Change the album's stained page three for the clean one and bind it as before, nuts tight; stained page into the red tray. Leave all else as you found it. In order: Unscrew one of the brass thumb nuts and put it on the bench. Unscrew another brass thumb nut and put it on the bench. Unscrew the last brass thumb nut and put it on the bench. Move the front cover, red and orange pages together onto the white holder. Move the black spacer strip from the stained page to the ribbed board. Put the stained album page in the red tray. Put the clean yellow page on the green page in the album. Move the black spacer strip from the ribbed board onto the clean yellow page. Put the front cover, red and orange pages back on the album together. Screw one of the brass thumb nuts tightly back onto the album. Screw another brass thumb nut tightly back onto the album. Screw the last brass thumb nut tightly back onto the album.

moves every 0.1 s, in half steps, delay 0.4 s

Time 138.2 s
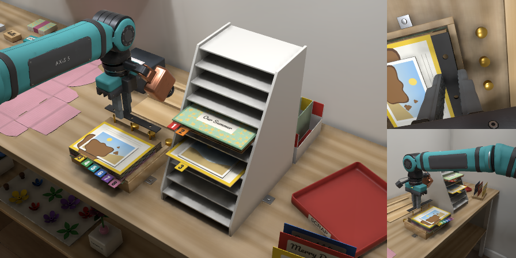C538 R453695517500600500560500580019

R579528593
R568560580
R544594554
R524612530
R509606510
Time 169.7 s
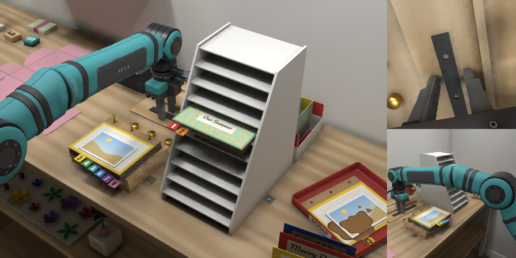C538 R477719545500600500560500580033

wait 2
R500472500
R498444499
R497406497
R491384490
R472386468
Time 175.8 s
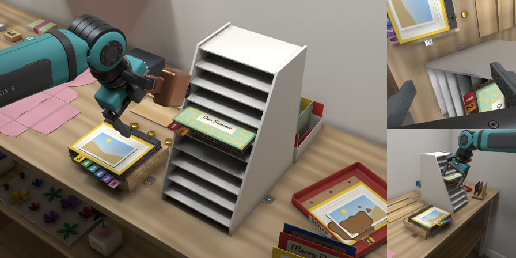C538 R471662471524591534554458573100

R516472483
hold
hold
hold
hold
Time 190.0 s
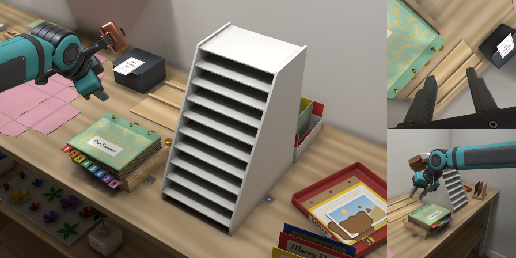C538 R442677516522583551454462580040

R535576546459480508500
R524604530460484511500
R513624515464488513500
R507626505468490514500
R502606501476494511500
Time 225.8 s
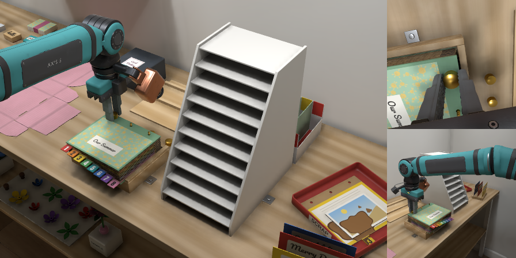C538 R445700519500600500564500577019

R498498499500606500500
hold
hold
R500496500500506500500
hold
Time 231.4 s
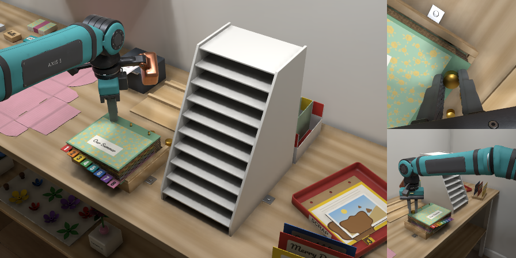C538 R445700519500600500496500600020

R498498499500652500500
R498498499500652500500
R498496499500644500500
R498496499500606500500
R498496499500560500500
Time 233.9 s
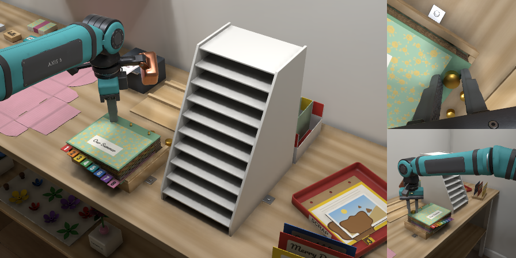C538 R445700519500600499475501597026

R498498499500348500500
R500498500500348500500
R501496498499348502500
R501496498499348502500
R499496497499350502500
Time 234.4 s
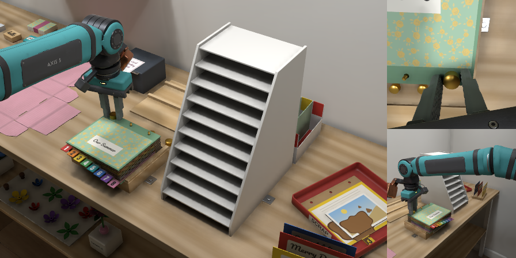C538 R445700519501600500404501527026

R499498497499350502500
R499498497500348500500
R498498499500348500500
R498498499500348500500
R498498499499348502500
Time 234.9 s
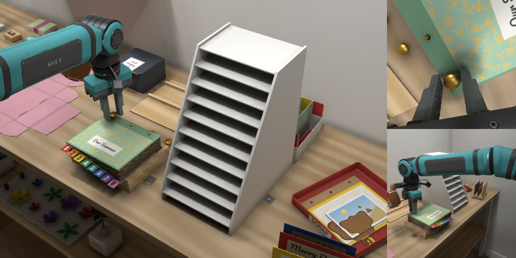C538 R445700519500600500436500423026

R500498500499348502500
R501498498500364500500
R499496497500440500500
R499496497500532500474
R498496499498606499500
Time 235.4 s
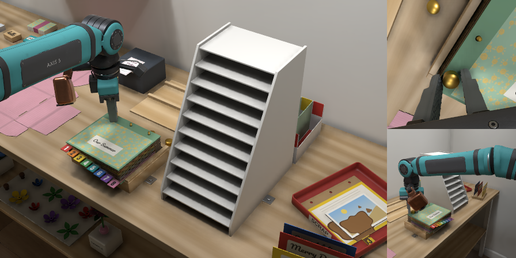C538 R445700519500600500534500406026

R498498499500640500500
R500498500500650500500
R498498499500652500500
R498498499500652500500
R499498497501652498500
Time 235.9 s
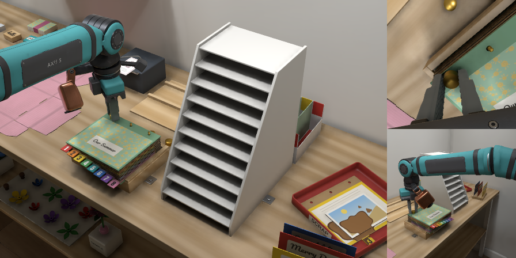C538 R445700519500600500534500406020

R499498497501652498500
R499498497501652498500
R499498497501652498500
R499498497501652498500
R499498497501652498500
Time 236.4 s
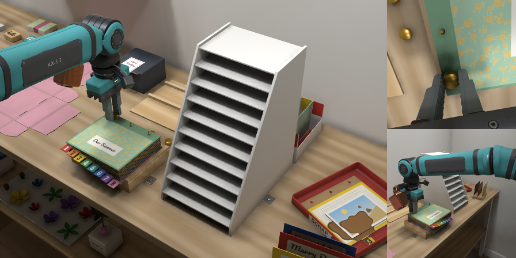C538 R445700519500600500436500423020

R499498497501652498500
R499498497501652498500
R499498497501652498500
R499498497500652500500
R499498497500652500500
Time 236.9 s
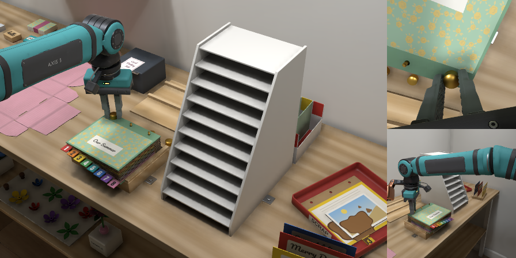C538 R445700519500600500401500517020

R498498499500652500500
R498498499500652500500
R498498499498652499500
R498498499498652499500
R498498499498652499500
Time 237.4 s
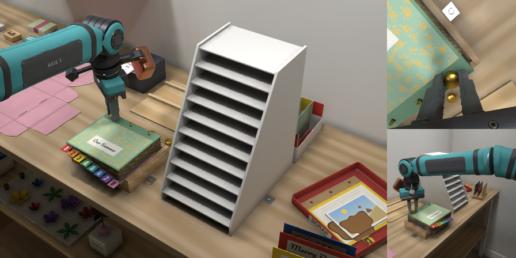C538 R445700519500600500465500594020

R498498499500652500500
R498498499500652500500
R498498499500652500500
R498498499500652500500
R498498499500644500500
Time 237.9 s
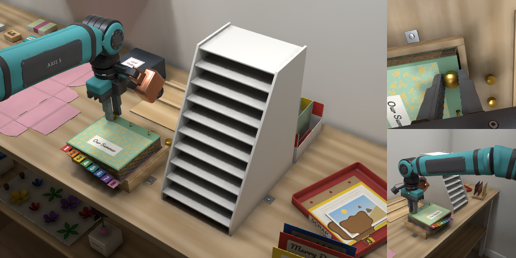C538 R445700519500600500564500577020

R498498499500606500500
R499498497500560500500
hold
hold
hold
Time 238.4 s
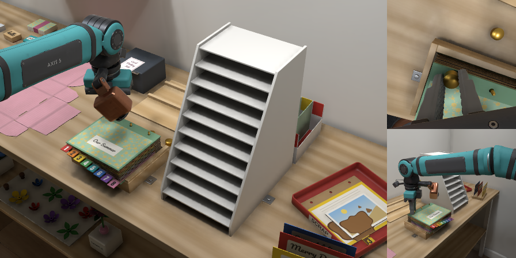C538 R445700519500600500598500478020

hold
R498498499500454500510
R498498499500408500506
R500498500500368500500
R501498498500352500500
R501498498500348500500
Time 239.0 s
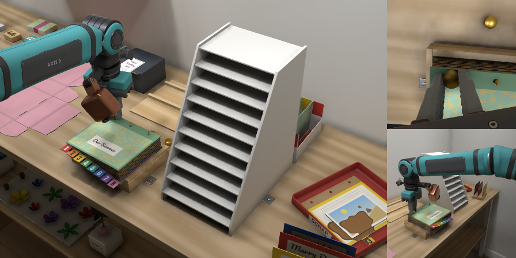C538 R445700519500600500595500469020

R499498497500348500500
R498496499500348500500
R498496499500348500500
R498496499500348500500
R499498497502348501500
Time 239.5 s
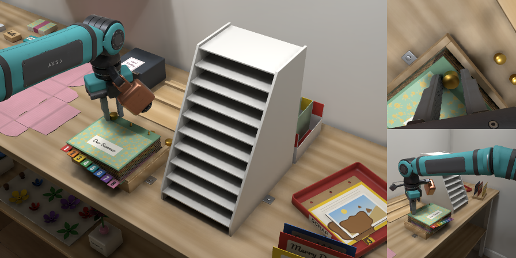C538 R445700519500600500584500554026

R499498497502348501500
R499498497502348501500
R499498497502348501500
R498498499500348500500
R498496499500348500500
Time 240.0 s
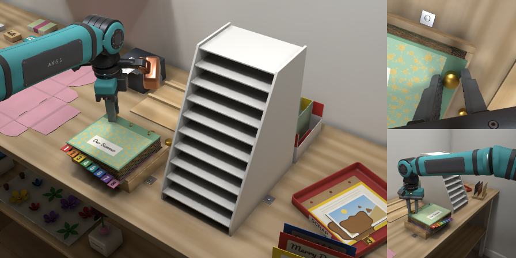C538 R445700519500600500485500599026

R498496499500348500500
R499496497502348501500
R501498498502348501500
R501498498500348500500
R500498500500348500500
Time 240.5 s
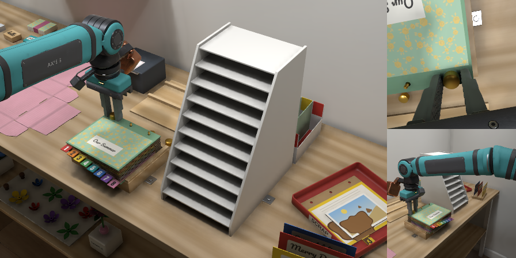C538 R445700519500600499407501536026

R498498499499348502500
R499498497499350502500
R499498497499350502500
R499498497500348500500
R498496499500348500500
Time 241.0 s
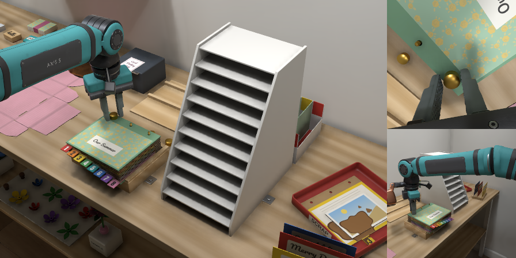C538 R445700519501600500416501446026

R498496499500348500500
R500496500500348500500
R500498500500364500500
R501498498498440499500
R499498497498532499475
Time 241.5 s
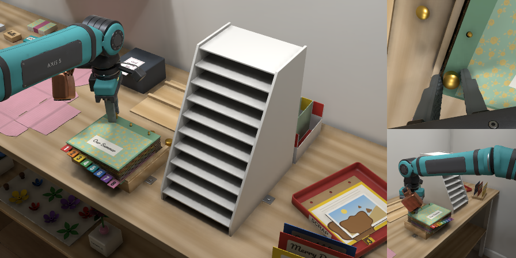C538 R445700519500600500504500400026

R499498497498606499500
R498498499500640500500
R498498499500650500500
R498498499500652500500
R498498499501652498500
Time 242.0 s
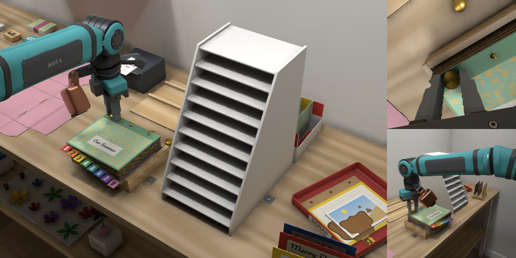C538 R445700519500600500551500414020

R498498499501652498500
R498498499501652498500
R498498499503652499500
R498498499503652499500
R498498499503652499500
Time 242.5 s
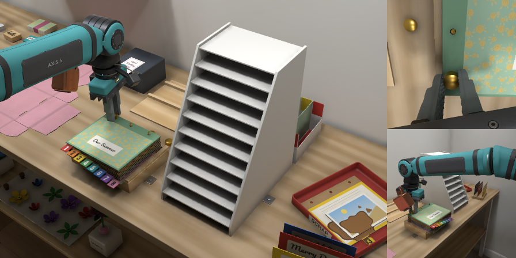C538 R445700519500600499453500412019

R498498499501652498500
R500498500501652498500
R499498497501654498500
R499496497501654498500
R499496497500654500500
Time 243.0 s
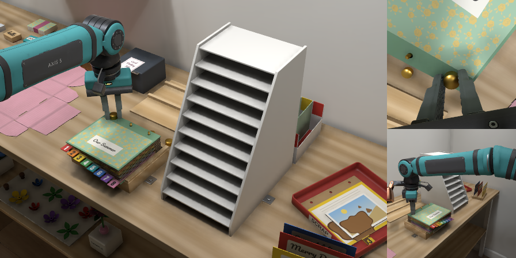C538 R445700519500600500400500496020

R498496499500646500500
R498496499500608500500
hold
hold
hold
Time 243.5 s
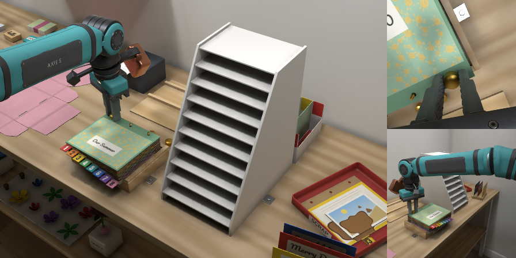C538 R445701519500600500455500589021

R501498498500502500500
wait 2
R501498498500524500500
R501498498500542500500
R499498497500542500500
hold
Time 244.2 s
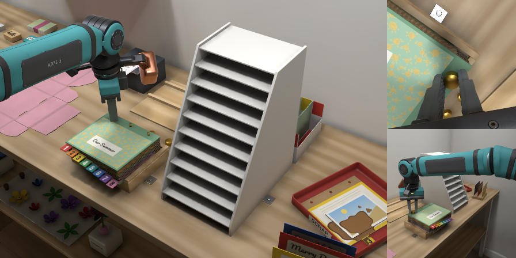C538 R445700519500600500480500598019

hold
hold
hold
R499498497500502500511
hold
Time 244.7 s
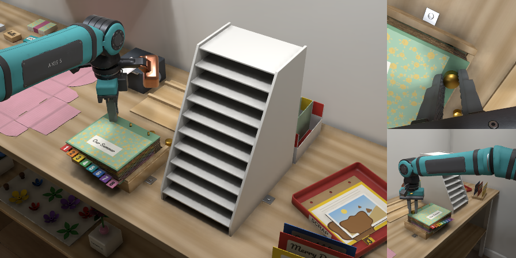C538 R445700519500600500498500600020

hold
hold
R500494500
R502474501500498500500
R510454502500492500500
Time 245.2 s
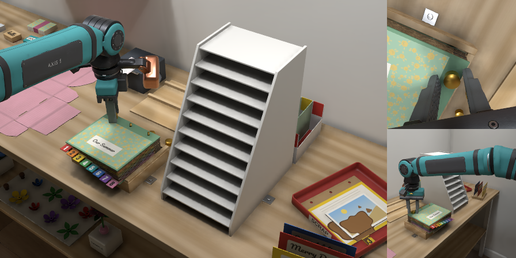C538 R445701519500600500500500600031

R526452505500478500500
R544466510500466500510
R555486513500456500500
R562496514500450500500
R564496513501448498500
R562500514501448498500
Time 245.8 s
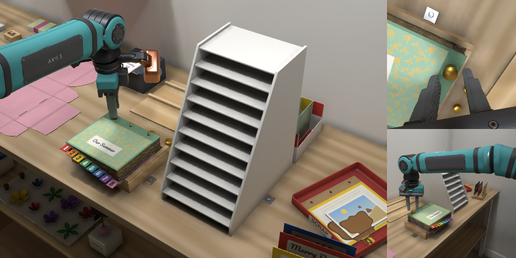C538 R446696519500600500496500600031

R560506513501450498500
R555518513500450500500
R548546510500452500500
R534570508500456500500
R520578504500466500500
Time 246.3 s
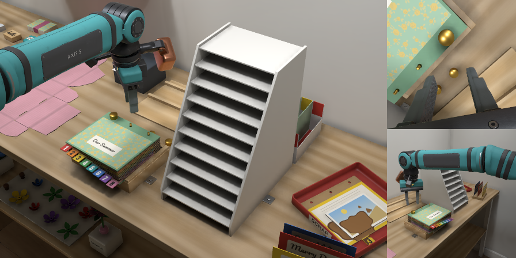C538 R459694523500600500461500592041

R508568501500478500500
R503542499500488500500
hold
hold
hold
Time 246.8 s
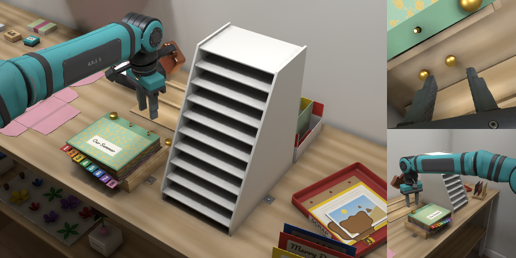C538 R467704525500600500436500577041

hold
R499514497500500500492
R499530497
R499546497
R499552497
R499546497
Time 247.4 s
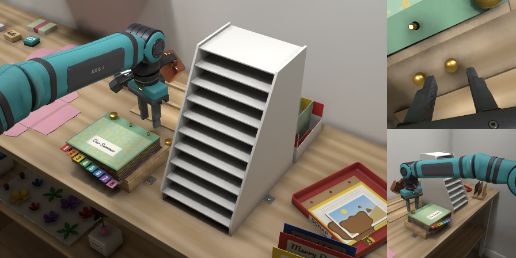C538 R468709525500600500432500574041

R499538497
hold
R498508499
hold
R498498499501500498467
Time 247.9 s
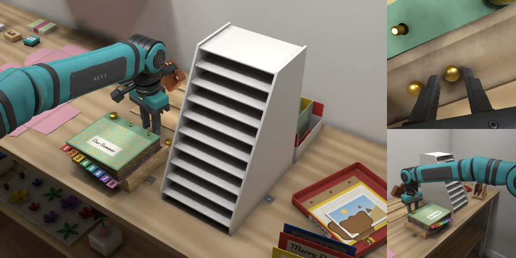C538 R468718524500600500432500574033

hold
hold
hold
hold
hold
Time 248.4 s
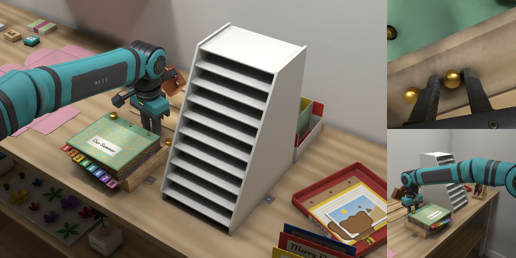C538 R468721524500600500432500574025

R498480499500492500500
R498458499500484500500
R499428497500470500500
R497408497500462500500
R496398494500456500500
R493400491500452500500
R485414480500452500500
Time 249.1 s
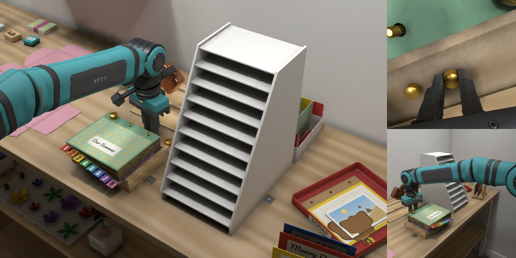C538 R468718524501600500429501570020

R474434469499452502500
R463460454499454502500
R460480448499456502500
R462490451502464501500
R470496463502474501500
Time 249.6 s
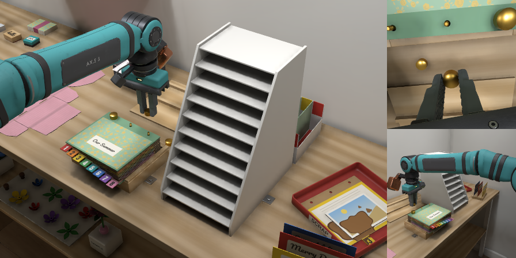C538 R466698522501600500409501542020

hold
R491498490
hold
hold
hold
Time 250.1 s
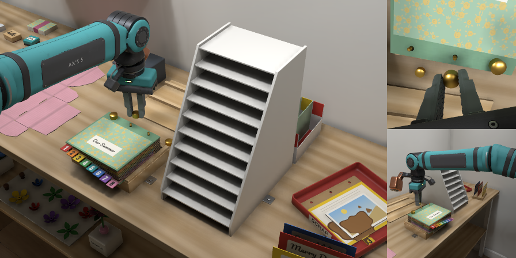C538 R460696514500600501402500521020

hold
R489502486
R483506475
R481512474
R486516481500508500500
R492516492498546499500
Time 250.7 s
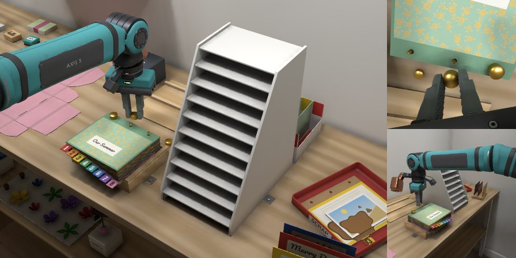C538 R459696513500600500402500519020

R497508497498592499500
R499502497498628499500
R499498497500646500500
R499498497500650500500
R499498497500652500500
